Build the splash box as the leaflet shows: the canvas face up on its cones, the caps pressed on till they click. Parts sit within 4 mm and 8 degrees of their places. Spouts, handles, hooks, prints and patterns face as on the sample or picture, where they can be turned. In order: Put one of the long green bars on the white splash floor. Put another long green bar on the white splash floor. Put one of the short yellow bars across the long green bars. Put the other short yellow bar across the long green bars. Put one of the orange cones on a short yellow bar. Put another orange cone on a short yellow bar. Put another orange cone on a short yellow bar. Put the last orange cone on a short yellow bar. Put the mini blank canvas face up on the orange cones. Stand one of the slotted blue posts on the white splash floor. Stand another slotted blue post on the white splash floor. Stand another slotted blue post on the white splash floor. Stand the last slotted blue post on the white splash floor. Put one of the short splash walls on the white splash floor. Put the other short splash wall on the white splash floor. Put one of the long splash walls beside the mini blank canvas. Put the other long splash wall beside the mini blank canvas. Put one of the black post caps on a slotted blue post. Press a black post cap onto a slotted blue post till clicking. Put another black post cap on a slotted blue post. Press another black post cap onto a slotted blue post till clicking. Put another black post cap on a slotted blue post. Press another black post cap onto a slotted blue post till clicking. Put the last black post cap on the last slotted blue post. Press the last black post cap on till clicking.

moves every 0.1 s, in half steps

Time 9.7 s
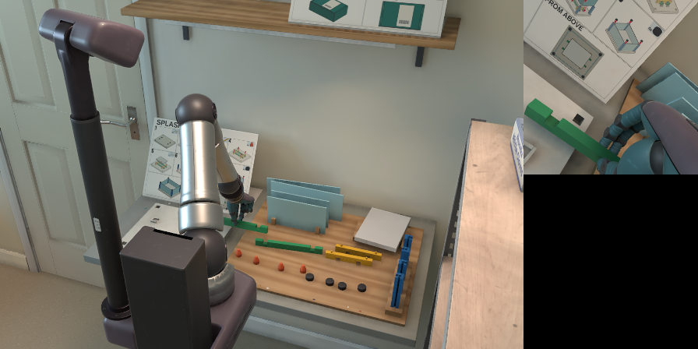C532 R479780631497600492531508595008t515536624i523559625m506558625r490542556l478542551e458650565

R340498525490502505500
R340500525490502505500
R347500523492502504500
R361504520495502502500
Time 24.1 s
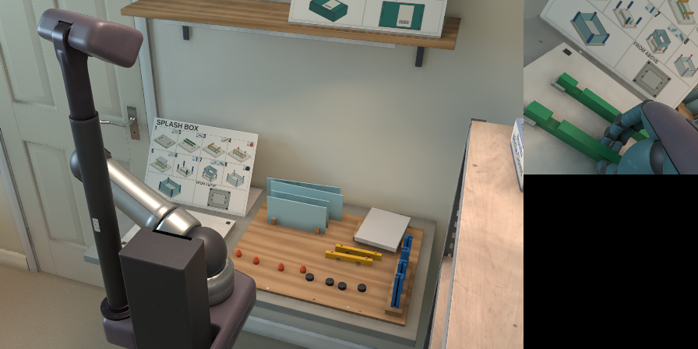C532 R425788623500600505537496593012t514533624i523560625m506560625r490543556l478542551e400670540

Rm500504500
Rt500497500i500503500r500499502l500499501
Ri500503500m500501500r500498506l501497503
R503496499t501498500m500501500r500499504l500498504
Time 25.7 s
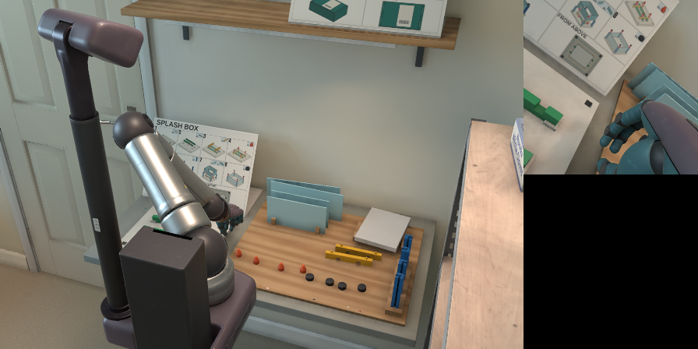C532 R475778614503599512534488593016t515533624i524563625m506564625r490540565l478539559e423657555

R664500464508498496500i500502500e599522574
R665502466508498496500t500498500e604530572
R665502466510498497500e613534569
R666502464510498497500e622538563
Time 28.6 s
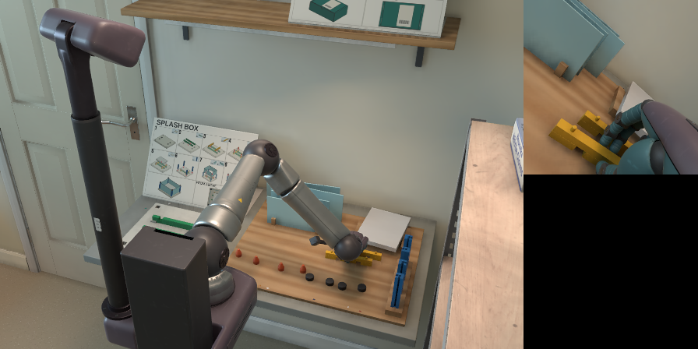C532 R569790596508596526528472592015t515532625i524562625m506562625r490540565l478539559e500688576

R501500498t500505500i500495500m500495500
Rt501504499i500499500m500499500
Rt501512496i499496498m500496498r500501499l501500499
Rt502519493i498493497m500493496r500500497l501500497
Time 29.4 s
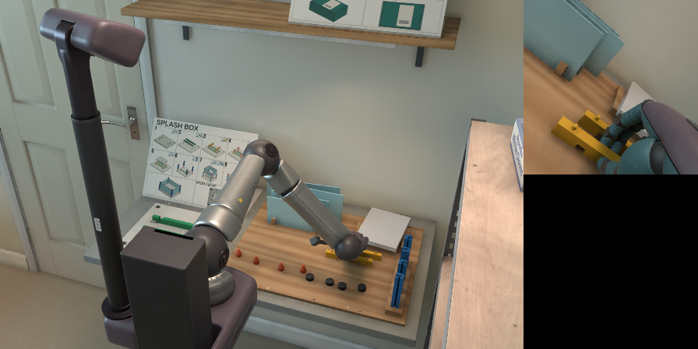C532 R569790596508596526528473592008t515536624i523559625m506559625r490540561l479539555e501688576

Ri499490497r500500497
Rm500491496r500501497l500500498
hold
hold
R494488500r499501498l500501499
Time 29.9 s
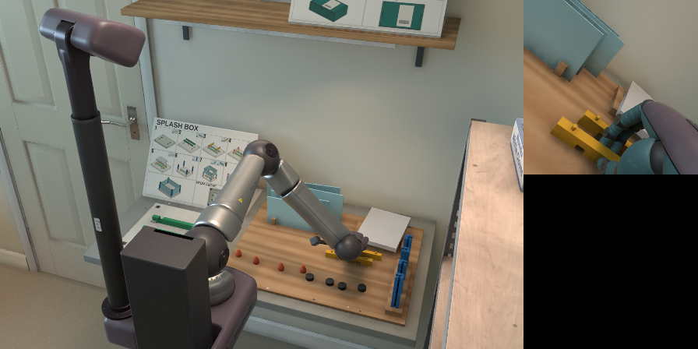C532 R569790596508596526528473592008t515536624i524559625m507559625r490541558l479540553e501688576

R484476503
R458468510500496500500e461474509
R428470516500490500500r500502499l500501499e442470513
R395474526498480499500e427468514
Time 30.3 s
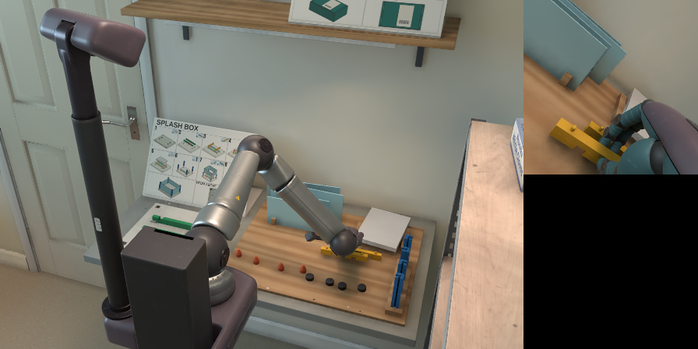C532 R564786597508596526526473592008t515536624i524559625m507559625r490542556l478541552e495684577

R369478533498472499500e417466512
R350480537498464499500e409464510
R341482538497460501500e406466506
R339484540497456501500e408468503
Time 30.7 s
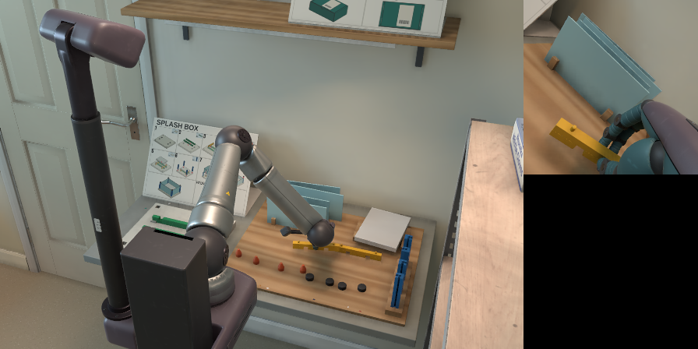C532 R540783604503596526509474596008t515536624i524559625m507559625r490543556l478542551e480678579

R339484540497452501500e407470498
R339484540497450501500e409472493
R337484539497448501500e410474489
R337484539497448501500e412476485
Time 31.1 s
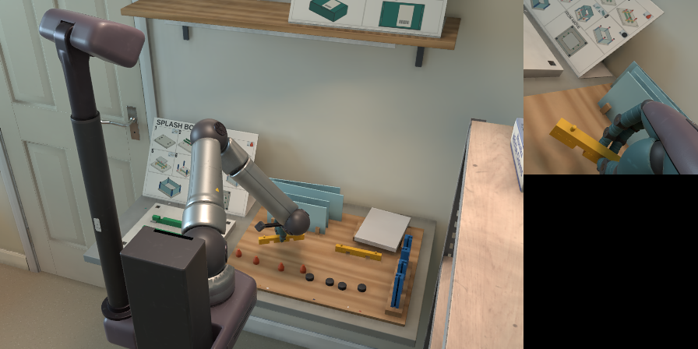C532 R513781611496597524482475595008t515536624i524559625m507559625r490543556l478542551e464673578

R339484540497446501500e415476482
R341486540498446499500e418480479
R340486542498444499500e422482476
R338486541498446499500e422484474
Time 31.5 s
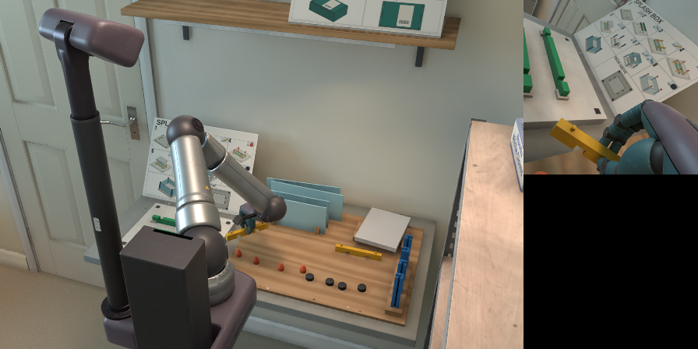C532 R485779618489597521453477585008t515536624i524559625m507559625r490543556l478542551e450669574

R338484541498446499500e429486472
R339482540498448499500e430488470
R339484540498448499500e434496472
R339484540498450499500e437502475
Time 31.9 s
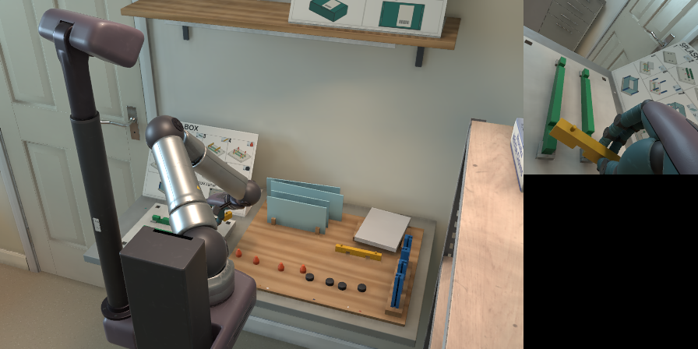C532 R458776625485598515429479567008t515536624i524559625m507559625r490543556l478542551e438667570

R339486540498452499500e442508477
R339490540501456498500e445514480
R341496540501460498500e449524483
R350502537501466498500e455530488
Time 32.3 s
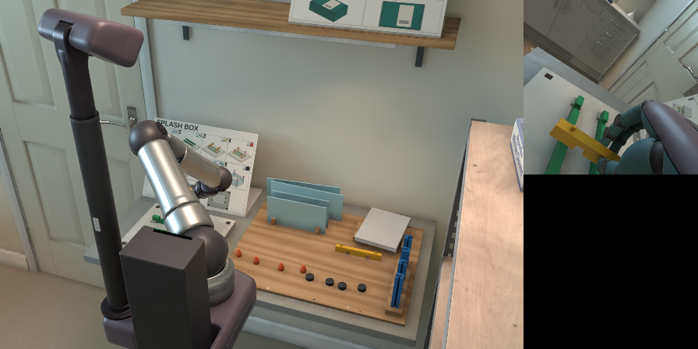C532 R430775632483598510413480546008t515536624i524559625m507559625r490543556l478542551e428669566

R369510531500472500500e463538495
R403522522500480500500
R436528513
R466522505
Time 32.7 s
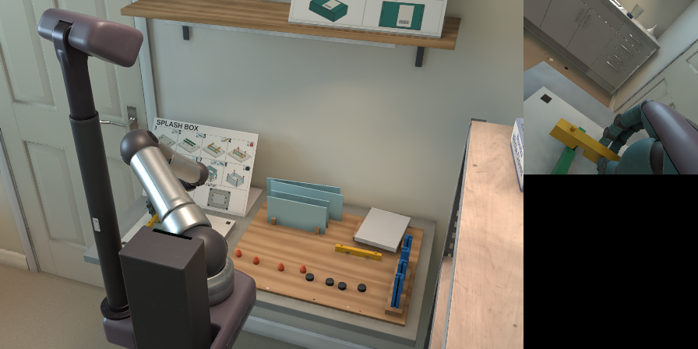C532 R411778637482598507408481534008t515536624i524559625m507559625r490543556l478542551e423675566

hold
hold
hold
hold
R503506497500502500500
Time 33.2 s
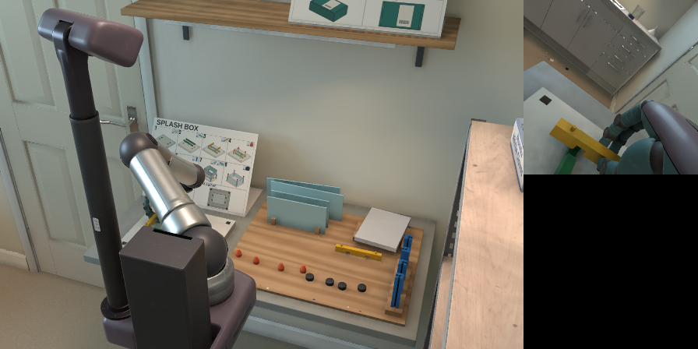C532 R410780637482598507408481533008t515536624i524559625m507559625r490543556l478542551e423677566

R505514498497504501500
R505518498
R503518497
R503516497
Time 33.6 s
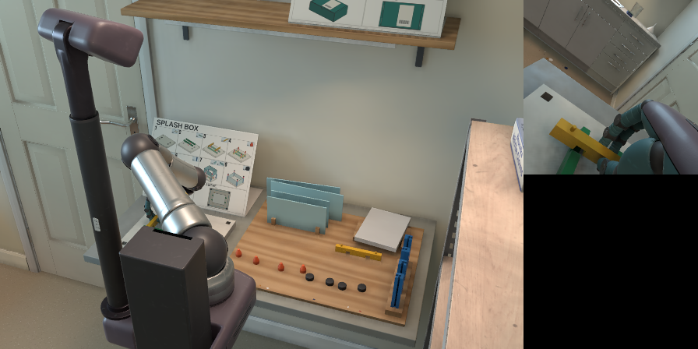C532 R410782637482598506408481535008t515536624i524559625m507559625r490543556l478542551e423678567

R501512498
R502508501
R502506501
R501504498
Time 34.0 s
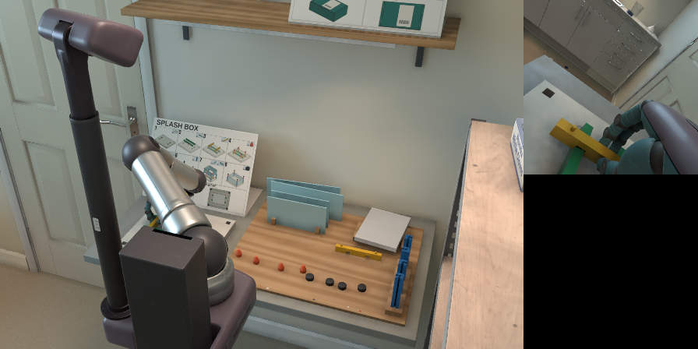C532 R410784637482598506408481535008t515536624i524559625m507559625r490543556l478542551e423680567

R498502495
R498502493
R501502492
R502502494
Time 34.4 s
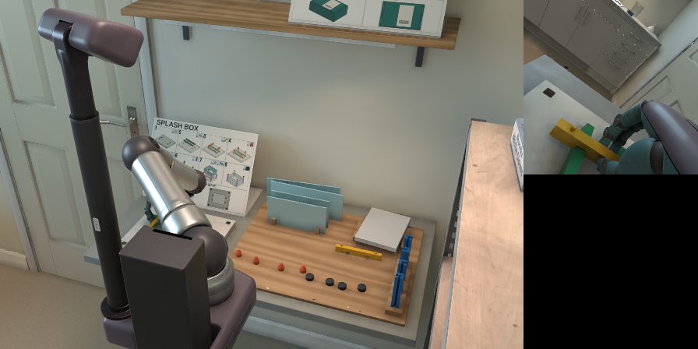C532 R410785637482598506408481535008t515536624i524559625m507559625r490543556l478542551e423680567

R505500498
R503502499
R501506498
R501510498
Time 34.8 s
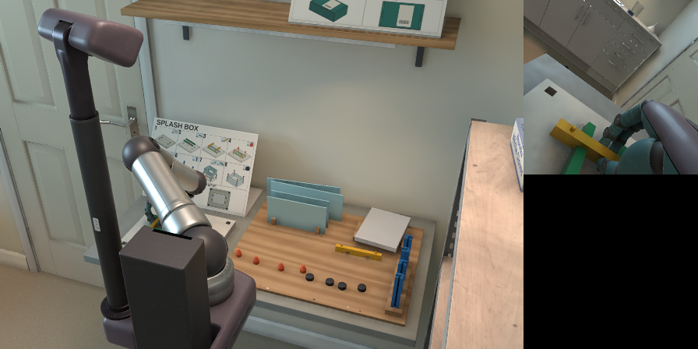C532 R410786637482598506408481535008t515536624i524559625m507559625r490543556l478542551e423681568

R501512498
hold
hold
R501500498
hold
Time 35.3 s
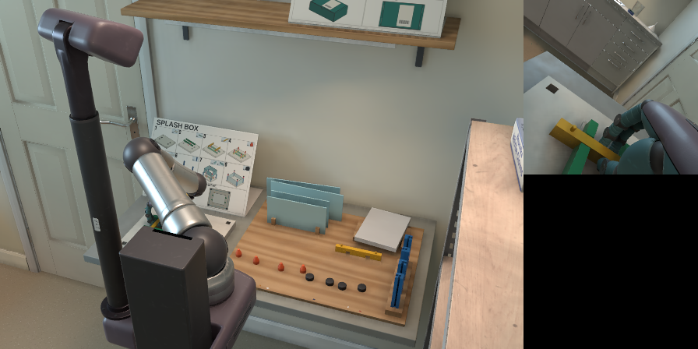C532 R410787637481598506408481535009t515535624i524559625m506559625r490543556l478542551e424682568

hold
Rt501510497i499495499m499496499
Rt499500500i500499500m500499500
Rt500498500i500502500m500502500
Rt500496500i500504500m500504500
Rt500494500i500507500m500507500r500499502l500499501
Rt500494500r500497503l500499503
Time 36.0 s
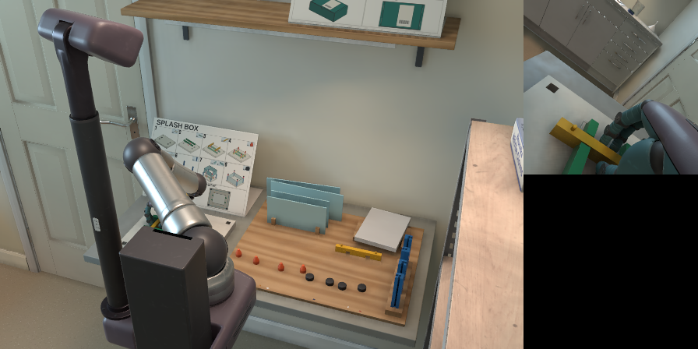C532 R410788637482598506408481535017t515531625i524563625m506563625r490543556l478541551e424682568

Rt500497500i500502500m500502500r500498506
Rr500499504l501499506
R501488498
R503474497r500500502l500500503
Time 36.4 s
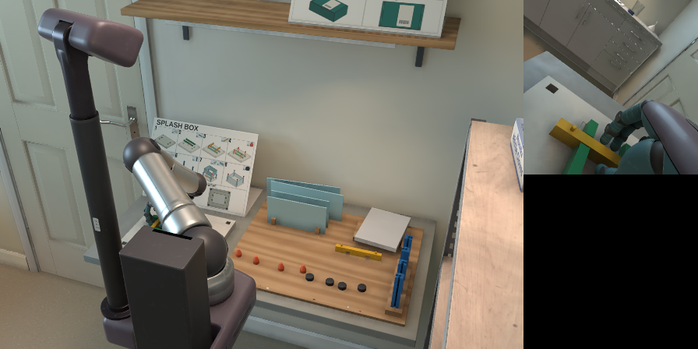C532 R410787637482598506408481535022t515528625i524565625m506565625r490541562l479540558e424682568

R508464496500504500500r500500502l500500502
R517462493500512500500r500500502
R536466490500524500500t500501500i500499500m500499500r500500502
R559470485500536500500r500500502l501499501e497456480
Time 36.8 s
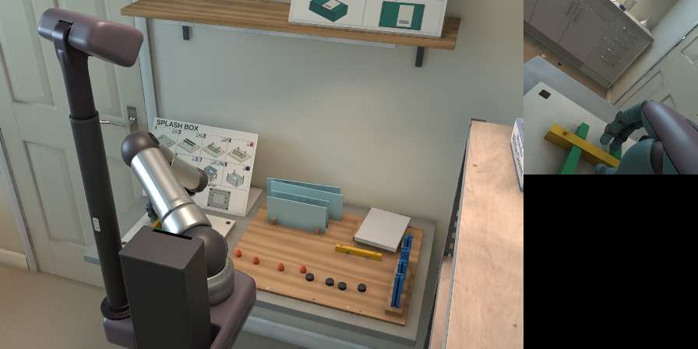C532 R414781636482598508412481543021t515528625i524565625m506565625r490540564l478540559e423676566

R586474480500546500500t500501500r500500502
R611480474500554500500
R632484471502558501500
R646490468502560501500e523472500
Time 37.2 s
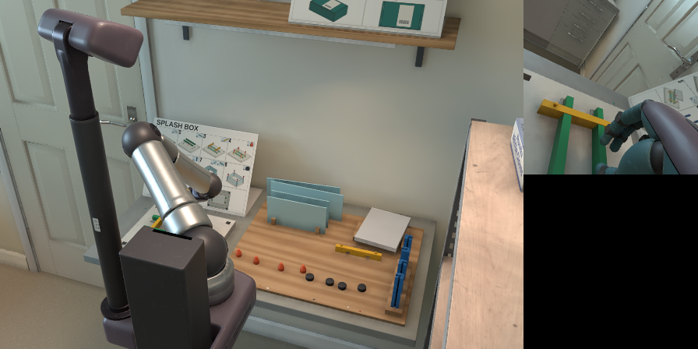C532 R432778633485598513429480568020t515529625i524564625m506564625r490540566l479539560e426668564

R652494463500558500500
R656498463501556498500
R657500465501554498500e538494518
R657502465501552498500e543500522
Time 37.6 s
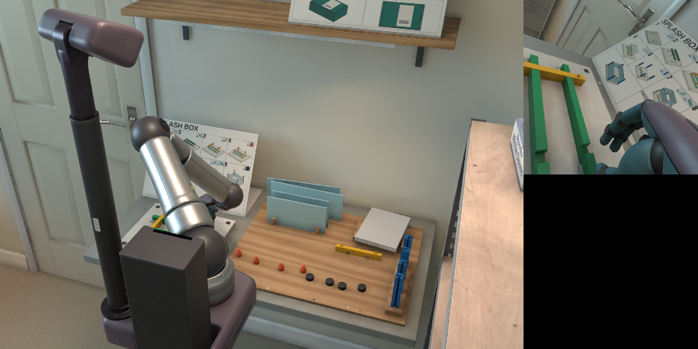C532 R458778628490598518455480587020t515529625i524564625m506564625r490540566l479539560e431665566

R657502465500548500500e550506527
R657502465500546500500e553512530
R657502465500544500500e561514531
R657500465501542498500e566516530
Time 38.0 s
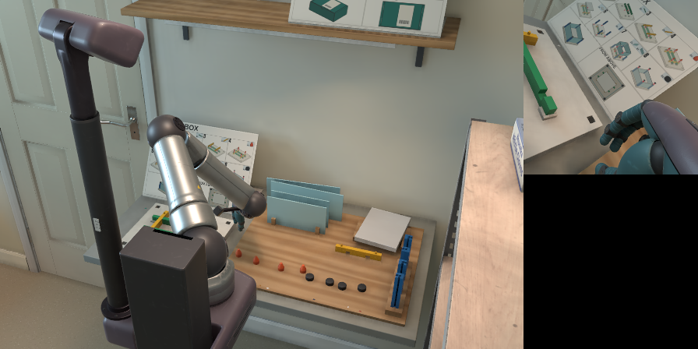C532 R485778622495598520480480596020t515529625i524564625m506564625r490540566l479539560e440667570

R657500465501538498500e572518530
R657502465501536498500e576522530
R657502465500536500500e582524527
R657502465502534501500e589522524
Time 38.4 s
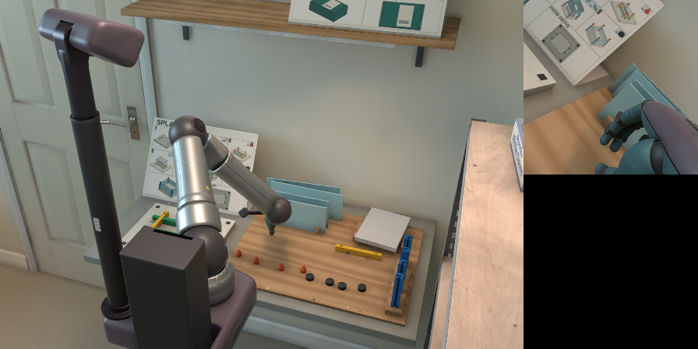C532 R512779617500598520501480598020t515529625i524564625m506564625r490540566l479539560e453670575

R657502465500532500500e592526521
R657500465501530498500e592528516
R657500465501528498500e596530511
R657502465501526498500e600532506
